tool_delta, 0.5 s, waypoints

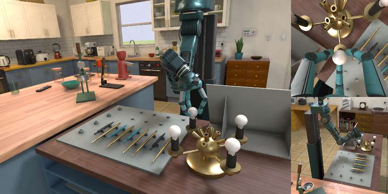R 179 311 720, 9 97 -24, -89 18 41, 37, tips 0 -26 153, 23 14 153, -24 14 153. Base. Camera 481, -2 31 95, 100 6 0

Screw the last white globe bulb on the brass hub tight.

R499499501478522618483t500510495i486491493m513493494 B500500500
